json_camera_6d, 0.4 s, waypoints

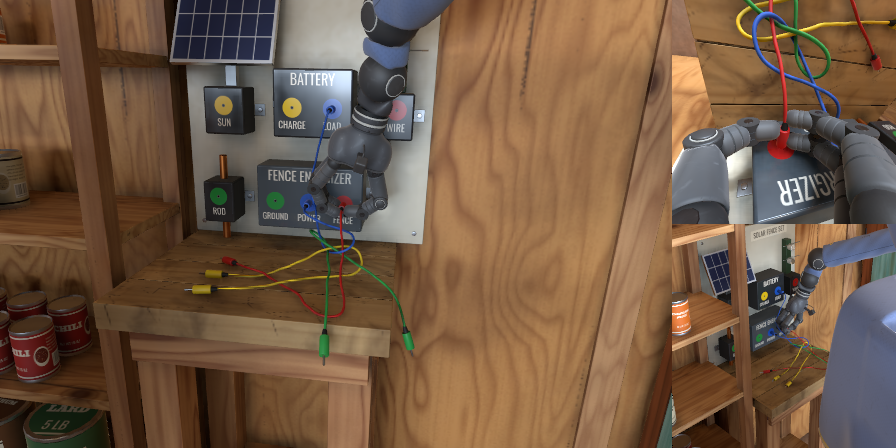R 8 -20 870, -25 81 54, -96 -27 -3, 5, tips 0 -15 158, 15 10 159, -15 13 160. Camera 1093, 2 -96 -29
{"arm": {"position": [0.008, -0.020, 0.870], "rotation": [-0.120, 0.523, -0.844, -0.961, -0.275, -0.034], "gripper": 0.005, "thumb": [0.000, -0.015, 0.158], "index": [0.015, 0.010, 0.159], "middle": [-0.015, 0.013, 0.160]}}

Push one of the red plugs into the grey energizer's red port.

{"arm": {"position": [0.010, -0.025, 0.883], "rotation": [-0.123, 0.525, -0.842, -0.962, -0.272, -0.029], "gripper": 0.000, "thumb": [0.000, 0.001, 0.148], "index": [0.015, -0.003, 0.152], "middle": [-0.015, -0.003, 0.152]}}
